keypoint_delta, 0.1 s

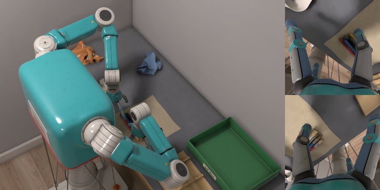R 14 1405 931, 0 100 2, -83 1 -56, 126, tips 0 -71 124, 95 0 110, 0 70 124, -95 0 110. L -115 1407 1129, 0 100 -1, 84 0 55, 126, tips 0 71 123, 94 0 111, 0 -71 123, -96 0 109. Base. Camera 1484, 1 76 65, 100 -2 0

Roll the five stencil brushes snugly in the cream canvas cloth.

R499504500484501489515500510t500510500i502500498m500490500r498500499 L500504499484500490516500511t500488500i503500497m500510500r500500500 B500500500
